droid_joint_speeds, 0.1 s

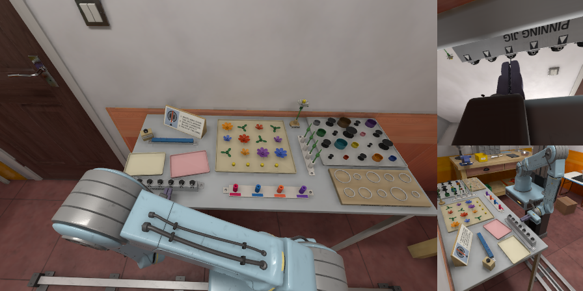R joints -80 58 -1 124 -127 94 -26, 324 373 53, 98 -5 -18, 5 100 0, 2. Torso joints 495. Base. Camera 16 186 698, 63 1 -77, 2 -100 0

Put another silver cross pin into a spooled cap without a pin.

[0.02, 0.01, -0.01, -0.01, -0.02, -0.01, 0.01, 1.00, 0.000, 0.000, 0.000, 0.00]
